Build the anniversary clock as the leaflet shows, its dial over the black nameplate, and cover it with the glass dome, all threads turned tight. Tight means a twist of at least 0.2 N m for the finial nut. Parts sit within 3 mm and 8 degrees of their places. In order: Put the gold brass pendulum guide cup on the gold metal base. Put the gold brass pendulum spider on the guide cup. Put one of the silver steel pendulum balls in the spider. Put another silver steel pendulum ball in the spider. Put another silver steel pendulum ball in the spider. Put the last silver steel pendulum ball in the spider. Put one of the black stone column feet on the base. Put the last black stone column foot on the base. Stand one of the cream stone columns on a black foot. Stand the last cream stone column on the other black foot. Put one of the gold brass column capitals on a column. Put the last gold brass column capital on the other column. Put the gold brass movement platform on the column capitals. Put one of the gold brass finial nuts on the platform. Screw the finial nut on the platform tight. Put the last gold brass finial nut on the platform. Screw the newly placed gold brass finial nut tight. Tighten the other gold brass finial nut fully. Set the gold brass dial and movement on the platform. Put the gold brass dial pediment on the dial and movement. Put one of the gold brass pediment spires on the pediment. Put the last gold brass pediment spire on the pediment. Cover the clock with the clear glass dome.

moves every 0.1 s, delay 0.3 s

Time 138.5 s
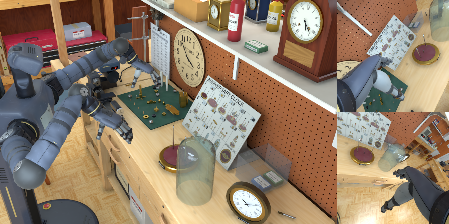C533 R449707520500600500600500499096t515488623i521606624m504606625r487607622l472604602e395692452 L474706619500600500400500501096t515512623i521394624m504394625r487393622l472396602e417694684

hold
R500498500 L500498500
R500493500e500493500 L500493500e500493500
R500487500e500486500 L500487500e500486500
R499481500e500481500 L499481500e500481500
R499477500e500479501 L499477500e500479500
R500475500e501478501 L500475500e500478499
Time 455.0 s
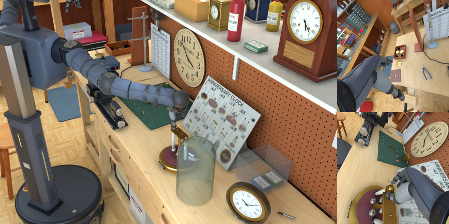C533 R506737586500600501490500600016t515525625i515569626m506543574r490540566l479539559e438683582 L355668798500600500452500412096t515512623i521394624m504394625r487393622l472396602e270656778

Rt500502499i500498499
Rt501508498i501494498m500500499r500500499l500500499
Rt501514497i501490497m500500497r500500497l501500498
Rt502516496i502488496l501500497
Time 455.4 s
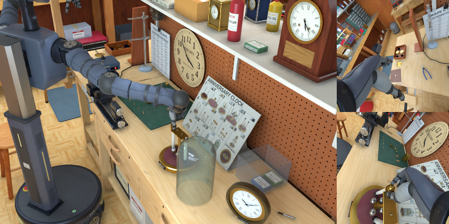C533 R507738585500600500490500600011t515527625i515564626m506543574r490540566l479539559e439683583 L355668798500600500452500412096t515512623i521394624m504394625r487393622l472396602e270656778

R500500500500503500500m500500497r500500497
R500500500500520500500i502488496m500500497r500500497l501500497
R500500500500539500500m500500497r500500497e458499471
R500499500500548500500t501514496m500500497r500500497l500500498
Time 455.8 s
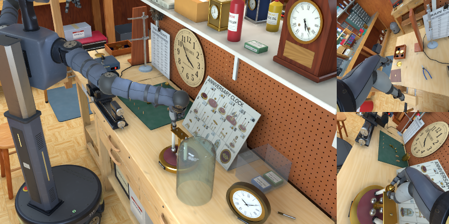C533 R507738586500600500491500600009t515529624i515563625m506543571r490540564l479539557e439683583 L355668798500600500452500412096t515512623i521394624m504394625r487393622l472396602e270656778

R500500500500551499500m500500497r500500497l500500498
R500500500500550499500
R500499500500548499500m500500497r500501497l500501498
R500499500500543499500e480459495
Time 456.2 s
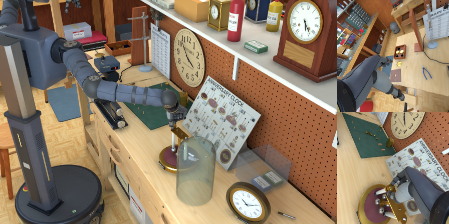C533 R507738585499600499547501588009t515529624i516563625m506544568r490540560l479539554e424683573 L354668797500600500452500412096t515512623i521394624m504394625r487393622l472396602e270656778

R500499500500536499500
R500500499500532499500m500501498r499501499l500501499
R500499500501523499500
R500499500501511500500
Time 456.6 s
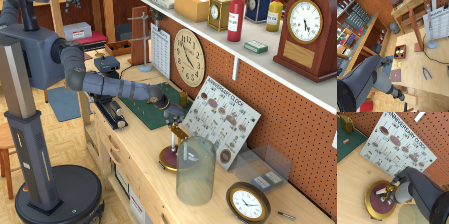C533 R507738585499600499592501538009t514529624i516563625m506544565r491541557l479540552e410671567 L355668798500600500452500412096t515512623i521394624m504394625r487393622l472396602e270656778

Rm500501499r500502499l500501499
hold
hold
Rt501507499i501494499
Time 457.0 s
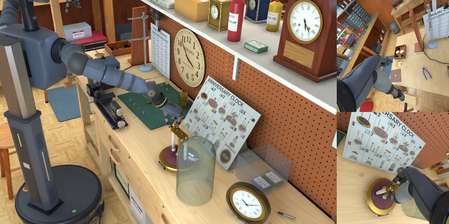C533 R507738585500600500599500512010t514529624i516563625m506545563r490541557l478541551e412655571 L355668798500600500452500412096t515512623i521394624m504394625r487393622l472396602e270656778

Rt499500500i500499500m500499500r500499500l500499501
Rt500499500i500501500
R500500500t500498500i500503500
Rt500498500
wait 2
Rm500499505r500498503l500500502
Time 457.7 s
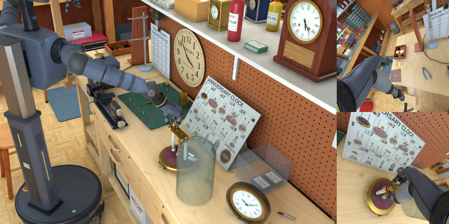C533 R507738585500600500599500512013t514527625i516565625m507544562r490542556l478541551e412655571 L355668798500600500452500412096t515512623i521394624m504394625r487393622l472396602e271656778

R500500500500493500500t501499500i500501500m500499506r500498506l501499503
R500500500500481500500m500500506r500500505l501498504
R500500500500473500500m500500503r500500503l501499505
R500500500500469500500i499500500m500500502r500500502
R500500500500462500500m500500502r500500502
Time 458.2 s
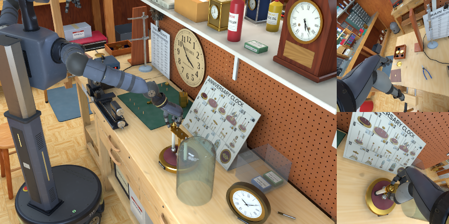C533 R507738585500600500599500516014t514526625i516567625m507543566r490540559l478540553e411657570 L355668798500600500452500412096t515512623i521394624m504394625r487393622l472396602e270656778

R500500501500456500500m500500502r500500502l500500502
R500500501500452500500m500500502r500500502
R500500500499450500500m500500502r500500502
R500500500499449500500m500500502r500500502
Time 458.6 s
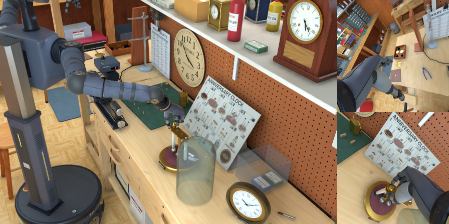C533 R507738585500600500580500560016t515525625i515568626m507543570r490540563l479539558e411677568 L355668797500600500452500412096t515512623i521394624m504394625r487393622l472396602e270656778

R499500500500451501500m500500502
R499499501500468501500m500500502
R500499501499488501500
hold
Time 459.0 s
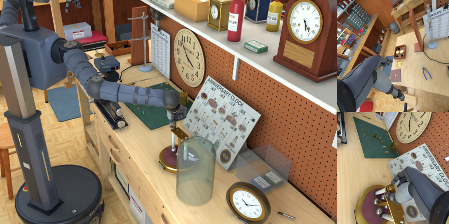C533 R507738585501600500518500598016t515525625i515568626m507543572r490540565l478539559e430684576 L355668797500600500452500412096t515512623i521394624m504394625r487393622l472396602e270656778

Rt500501500i500496500
Ri500494500
hold
Ri501494500
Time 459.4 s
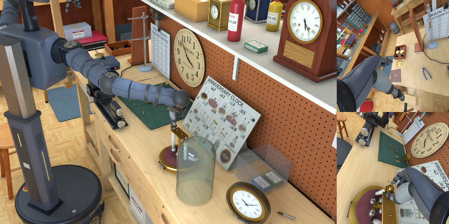C533 R507737586500600501489500599016t515525625i515568626m507543574r490540566l478539559e439683583 L355668798500600500452500412096t515512623i521394624m504394625r487393622l472396602e270656778

Rt500503499i500497499
Rt500508498i501492497m500500499r500500499l501500499
R500500499500502500500t501513497i502489496m500500497r500500497l501500497
R500501499500519500500e478498484
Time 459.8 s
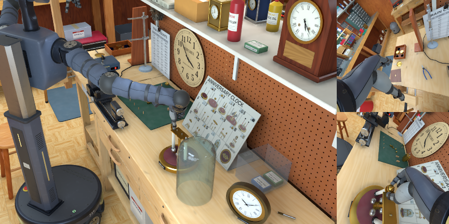C533 R507737586500600500490500599013t515525625i515563626m507543574r490540566l478539559e439683583 L355668798500600500452500412096t515512623i521394624m504394625r487393622l472396602e270656778

R500501499500540499500i502489497m500500497r500500497 Le499497499
R499499499500549499500t501512497i501488496m500500497r500500497l501501498
R499500498500551499500t502512497m500500497l501501498
R500500499500550499500i502487496m500500497r500500497l500501498
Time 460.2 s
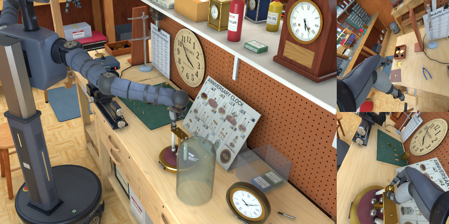C533 R507738586500600500501500600010t515527624i516562625m507543572r490540563l479539557e435683580 L355668798500600500452500412096t515512623i521394624m504394625r487393622l472396602e271656778

R500500499501549499500i502487496m500500497r500500497l500500498
R500500499501543499500
R500499499500536499500m500500497r500501497l500500498
R500500499500532500500
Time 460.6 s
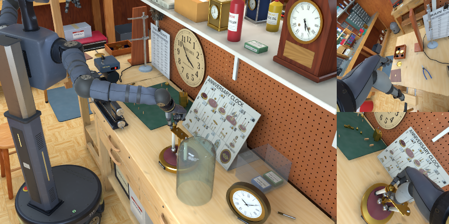C533 R507738586500600499569501572010t514528624i515563625m507543568r490540561l479540555e415679569 L355668798500600500452500412096t515512623i521394624m504394625r487393622l472396602e270656778

R499500500500524500500
R499500501500511499500t503511497m500501498r499501499l500501499
hold
R499500500500501500500t504509498i502489497r499501499
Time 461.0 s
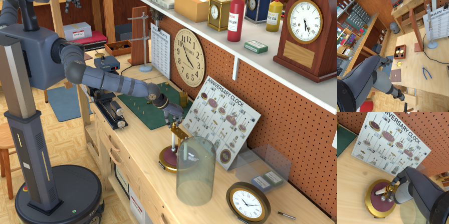C533 R507738585500600500597500523010t514528624i515563625m507543565r490541557l479540552e410661569 L355668798500600500452500412096t515512623i521394624m504394625r487393622l472396602e270656778

Rt504505499i501493498r500502499l500501499
Rt504506499i501492498r500501500l500501500
Rt503508498i501490497r500501500
Rt501504499i501495499
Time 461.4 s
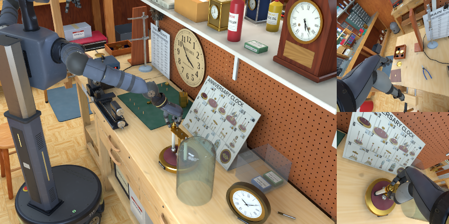C533 R507738585500600500599500513010t514528624i515563625m507544563r490542556l478541551e412655571 L355668798500600500452500412096t515512623i521394624m504394625r487393622l472396602e270656778

Rt499500500i501500500r500499500l500499500
Rt499498500i500502500
Rt500497500i500503500
Rt500497500
Rt500499500
R500499499500493500500i500502500m500499503r500499502l501500501
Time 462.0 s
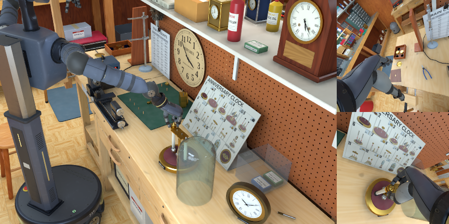C533 R507738585500600500599500513012t514527624i516564626m507544563r490542556l478541551e412655571 L355668798500600500452500412096t515512623i521394624m504394625r487393622l472396602e270656778

R500499499500480500500m500499506r500497503l501499504
R500500500500472500500m499498507r500499506l501499503
R500500500500467500500t501500500m499500506l501499505
R500500500500460500500m500500503r500500503l500499504
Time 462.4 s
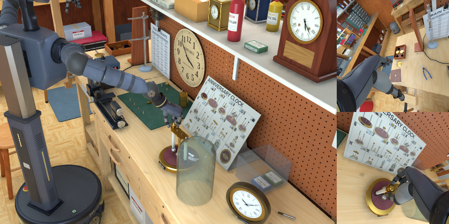C533 R507738585500600500599500517015t514525624i516567626m507544563r490542557l478541551e411657570 L355668798500600500452500412096t515512623i521394624m504394625r487393622l472396602e270656778

R500500501500455501500i499500500m500500502r500500502l500499504
R500500501500452500500m500500502r500500502
R500500501500450500500m500500502r500500502
R500500500499450500500r500500502l501500501
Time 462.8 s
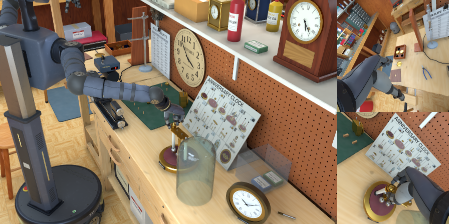C533 R507738585500600500578500562015t515525624i516568626m506543571r490540562l479540557e412678568 L355668797500600500452500412096t515512623i521394624m504394625r487393622l472396602e270656778

R500500500499457501500m500501502r500500502
R500500500499476501500
hold
R498500499499499501500
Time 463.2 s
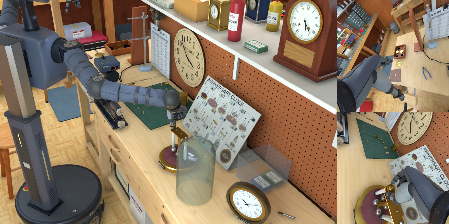C533 R507738586501600501515499599015t515525624i515569626m507543573r490540565l478539559e430684577 L355668797500600500452500412096t515512623i521394624m504394625r487393622l472396602e270656778

Rt500504501i501494500
hold
Rt500504500i501494500
Rt500501500i500494500
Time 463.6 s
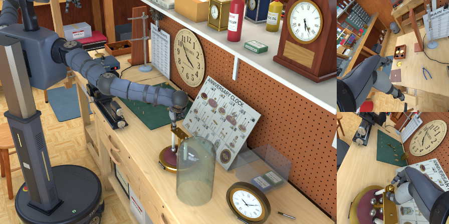C533 R507737586500600501494499600016t515525624i515569626m506543574r490540566l479539560e437684582 L355668798500600500452500412096t515512623i521394624m504394625r487393622l472396602e270656778

Rt500506498i500495498
Rt501511497i501491497m500500497r500501498l500500498
Rt501516495i502487495r500500497
Rt501515496m500500497l501500497
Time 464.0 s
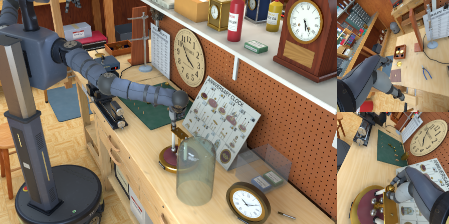C533 R507738586500600500494500600011t515527625i516563626m506544574r490540566l479539560e438683582 L355668798500600500452500412096t515512623i521394624m504394625r487393622l472396602e270656778

R500499500500506500500m500500497r500500497
R500500500500526500500m500500497r500500497l501501497e472498480
R500500500499543499500m500500497
R500499499500550499500m500500497r500500497l500500498
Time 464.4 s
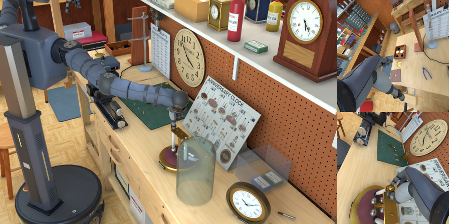C533 R507738586500600500494500600009t515529624i515563625m507544572r490540563l479539558e438684582 L355668798500600500452500412096t515512623i521394624m504394625r487393622l472396602e270656778

R500500499501550499500t504514496m500500497l500500498
R501500499500549499500
R501499499500546499500m500500497r500501497l500501498
R501499498500539499500e486458498
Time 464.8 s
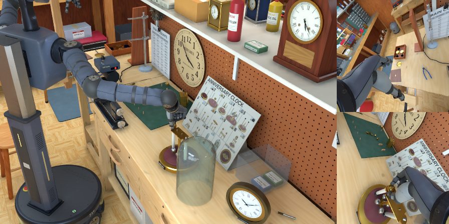C533 R506738586500600499547501588010t513529624i516563625m507544568r490540560l479540555e421682572 L354668798500600500452500412096t515512623i521394624m504394625r487393622l472396602e270656778

R500500499500533499500
R500500499500530500500t506514497m500501498r499501499l500501499
R500499499500523500500
R500500500500511500500
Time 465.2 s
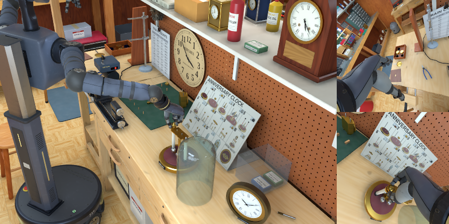C533 R507738586500600500592500540010t512529624i516562625m507544565r490541557l479540552e409669568 L355668798500600500452500412096t515512623i521394624m504394625r487393622l472396602e270655778

R499500501t507514496r500502499l500501499
R499500501
hold
Rt503507499i501493499r500499500
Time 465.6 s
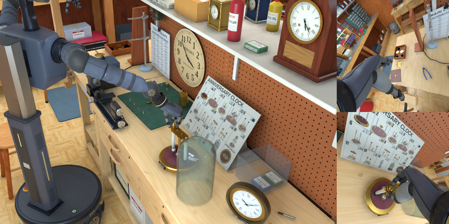C533 R507738585500600499600500509010t512529624i516563625m507545563r490542557l478541551e413653572 L355668798500600500452500412096t515512623i521394624m504394625r487393622l472396602e270655778

Rt499500500i500499500l500499501
Rt500498500i500501500
Rt500497500i500502500
Rt501497500i500503500
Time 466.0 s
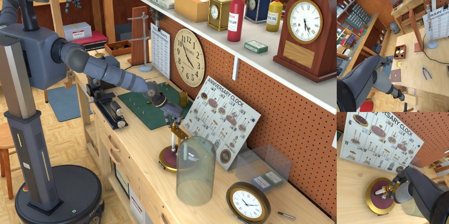C533 R507738585500600500600500509010t513529624i516563625m507545563r490543556l478542551e413653572 L355668797500600500452500412096t515512623i521394624m504394625r487393622l472396602e270655778

hold
Rm500500502r500500502l501500501
Rt502500500i500501499m500499506r500500504l501498503
Rm500498507r500499503l501498505
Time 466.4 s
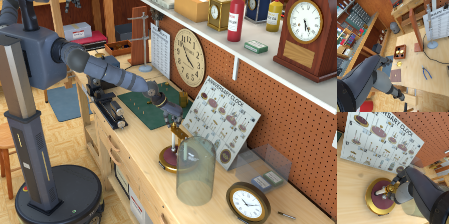C533 R507738585500600500600500509014t512526624i515566626m507545563r490542556l478541551e413653572 L355668798500600500452500412096t515512623i521394624m504394625r487393622l472396602e270655778

Ri500501500m500498505r500499506l500499504
R500500500500494500500m500498504
R500500500500482500500m500499503r500499504l500500502
R500500499500473500500r500500502
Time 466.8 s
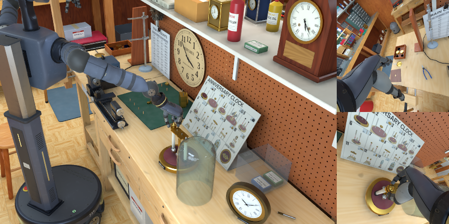C533 R507738585500600500600500509015t514525624i515567625m507544568r490541559l478540554e413653572 L355668798500600500452500412096t515512623i521394624m504394625r487393622l472396602e270655778

R500500499500470500500m500501502r500500502l501500502
R500500500500464500500r500500502
R500500501500456500500l501500502
R500500501500451500500m499501501
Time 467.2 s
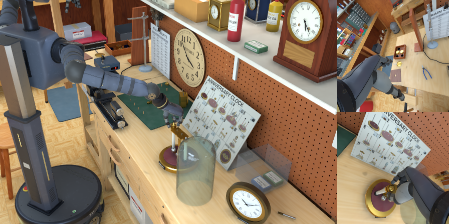C533 R507738585500600500595500532015t514525624i515569626m507542572r490540564l478539557e409666568 L355668798500600500452500412096t515512623i521394624m504394625r487393622l472396602e270655778

R500500501500448500500m499501501
R500500500499447500500
R500500500499448501500
R499499501499463501500m500500501
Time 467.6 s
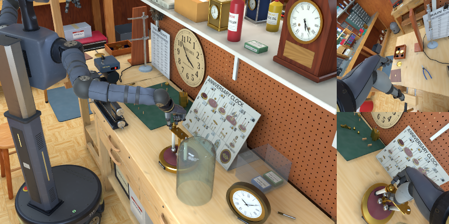C533 R507738585500600500557500582015t514525624i515569626m507543573r490540566l479539559e418682570 L355668798500600500452500412096t515512623i521394624m504394625r487393622l472396602e270655778

R500499501499484501500
hold
Ri499497500
Ri500494500
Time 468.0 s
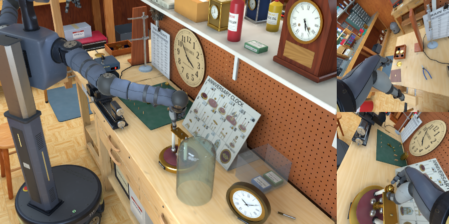C533 R507737586501600501490499600016t515525624i516569626m506543574r490540566l479539560e438683582 L355668798500600500452500412096t515512623i521394624m504394625r487393622l472396602e270655778

Ri500494500
Ri500493500
hold
Rt501505499i501495498m500500499r500500499l500500499
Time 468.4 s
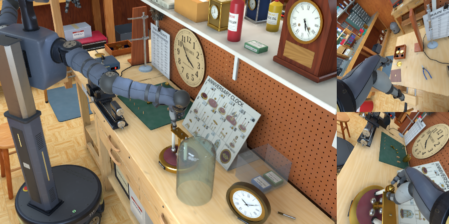C533 R506737586500600500487500599015t515525624i515566626m506543574r490540566l479539560e440683584 L354668797500600500452500412096t515512623i521394624m504394625r487393622l472396602e270655778

R499500499500501500500t501509498i502491497m500500497r500500497l500500497
R500501499500515500500
R500500499500536500500i501491497m500500497r500500497e460499472
R499500498500548499500m500500497r500500497l501501498
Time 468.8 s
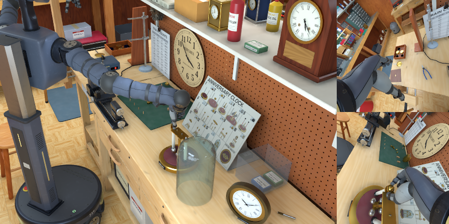C533 R507737586500600500487500599012t515525624i515562626m506543574r490540566l479539560e440683584 L355668798500600500452500412096t515512623i521394624m504394625r487393622l472396602e270655778

R499500498500551499500m500500497r500500497l501501498
R500499498500551499500t504507499i501491498m500500497r500500497l501501498
R500499499501550499500m500500497r500500497l500500498e462474484 Le500500499
R500500499501545499500
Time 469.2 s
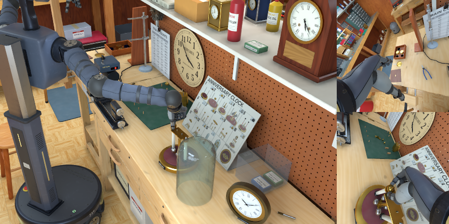C533 R507738586500600499532501595011t513527624i516562626m506544571r490540562l479539556e426683574 L355668798500600500452500412096t515512623i521394624m504394625r487393622l472396602e270655778

R499500498500538499500m500500497r500501498l500500498
R499499499500534499500
R499500500500526499500
R499500500500512500500m500501498r499501499l500501499
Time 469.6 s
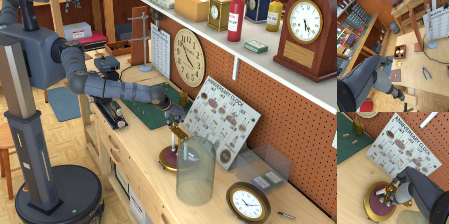C533 R507738586499600500587501549011t514527624i516562626m506544567r490540559l479540554e410673568 L355668798500600500452500412096t515512623i521394624m504394625r487393622l472396602e270655778

R499500499500503500500
hold
Rr500501499
Rt501503500i500496499
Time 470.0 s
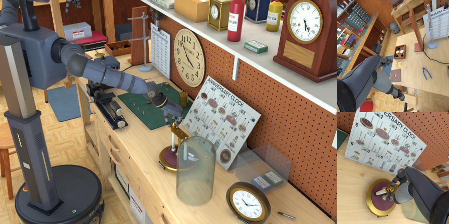C533 R507737586500600500599500515010t515527624i516562626m506544565r490541558l479541552e411657571 L355668798500600500452500412096t515512623i521394624m504394625r487393622l472396602e270655778

Rt499500500i500499500r500499500
Rt500498500i500501500r500499501
Rt500497500i500503500
Rt500496500i500503500
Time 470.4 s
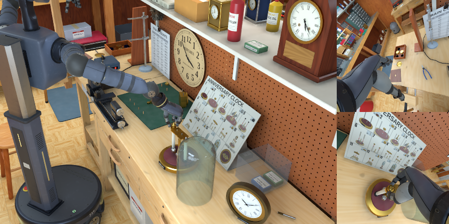C533 R507737586500600500599500515011t515527624i516562626m506545564r490542557l478541552e411656571 L355668798500600500452500412096t515512623i521394624m504394625r487393622l472396602e270655778

Rt500498500
Rt500501500i500502500
Ri499503499m500500502r500500502l500499502
Rm500501504l500499504
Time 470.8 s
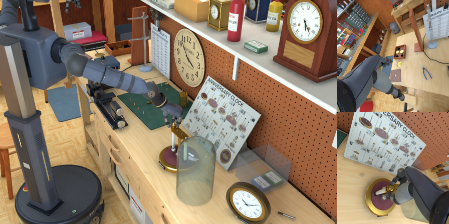C533 R507738585500600500599500515016t515524624i516566626m506545564r490541558l478541552e411656571 L355668798500600500452500412096t515512623i521394624m504394625r487393622l472396602e270655778

Ri499501499m500500506r500499506l500499503
R500500500500493500500l501498503
R500500500500480500500m500498505r500500504l501498503
R500500500500471500500m500499504r500500502
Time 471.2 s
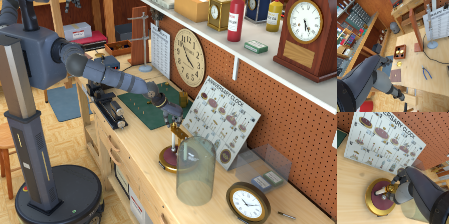C533 R507738585500600500599500515017t515525624i515569625m506545567r490541560l478540555e411656571 L355668798500600500452500412096t515512623i521394624m504394625r487393622l472396602e270655778

R500500500500465500500m500499504r500500502
R500500500500458501500l500500501
R500500501500452501500
R500500501500450500500l500501501
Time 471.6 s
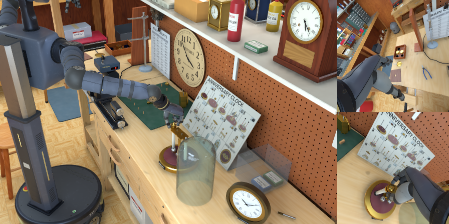C533 R507738585500600500589500546016t515525624i515569625m506543572r490540565l479538558e409669567 L354668798500600500452500412096t515512623i521394624m504394625r487393622l472396602e270655778

R500500501500450500500
R500500500499451500500l500501501
R500500500499460500500
R500500501499480501500
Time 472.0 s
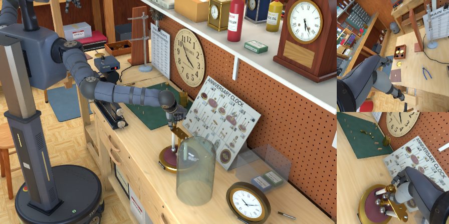C533 R507738585500600500537500593015t515525624i515569625m506543574r490540566l479539559e421683572 L355668798500600500452500412096t515512623i521394624m504394625r487393622l472396602e270655778

R499499500499495501500
hold
R499500499i500496500
hold
